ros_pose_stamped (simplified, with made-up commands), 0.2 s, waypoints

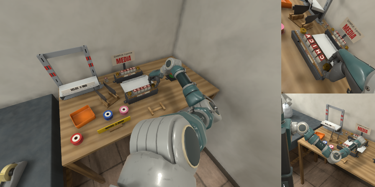R 185 -703 876, 0 2 -100, 95 -30 0, 14, tips 15 27 124, 15 68 125, 7 45 63, -10 42 56, -22 42 51. Base. Head -72 47. Camera 74 -82 1445, 22 -65 -73, -95 -32 0
pose: {position: {x: 0.1852, y: -0.7033, z: 0.8759}, orientation: {x: -0.808, y: -0.590, z: -0.005, w: 0.006}}
gripper: {position: 0.0142}
thumb: {thumb_x: 0.0152, thumb_y: 0.0269, thumb_z: 0.1244}
index: {index_x: 0.0152, index_y: 0.0678, index_z: 0.1252}
middle: {middle_x: 0.0066, middle_y: 0.0445, middle_z: 0.0626}
ring: {ring_x: -0.0098, ring_y: 0.0423, ring_z: 0.0563}
little: {little_x: -0.0221, little_y: 0.0419, little_z: 0.0510}
base: {forward: 0.0000, left: 0.0000, turn_left: 0.000}
head: {pan: -1.249, tilt: 0.813}

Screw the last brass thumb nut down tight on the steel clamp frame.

pose: {position: {x: 0.1868, y: -0.7035, z: 0.8769}, orientation: {x: -0.693, y: -0.721, z: -0.007, w: 0.002}}
gripper: {position: 0.0105}
thumb: {thumb_x: 0.0152, thumb_y: 0.0319, thumb_z: 0.1244}
index: {index_x: 0.0152, index_y: 0.0686, index_z: 0.1251}
middle: {middle_x: 0.0066, middle_y: 0.0435, middle_z: 0.0746}
ring: {ring_x: -0.0098, ring_y: 0.0403, ring_z: 0.0663}
little: {little_x: -0.0211, little_y: 0.0389, little_z: 0.0600}
head: {pan: -1.247, tilt: 0.813}
